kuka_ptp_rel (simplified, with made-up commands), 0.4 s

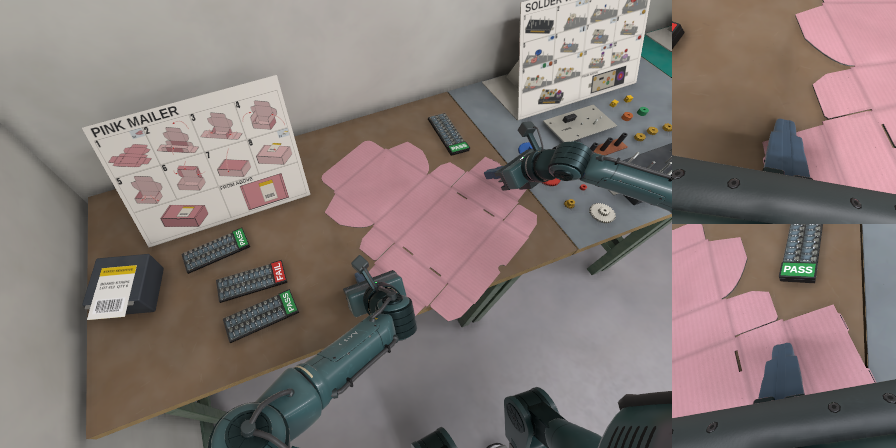R joints 64 38 -71 79 53 -52 28, 657 -201 850, 61 18 -77, 28 -96 0, 0. L joints 80 48 -112 111 22 -59 93, 532 201 818, 71 1 -71, 1 -100 -1, 0. Torso joints 361. Base. Camera 228 334 1572, 51 -15 -85, -35 -94 -5

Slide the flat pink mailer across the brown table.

R: PTP_REL {A1 3.70, A2 -14.50, A3 2.39, A4 -31.11, A5 16.78, A6 3.71, A7 -30.43}
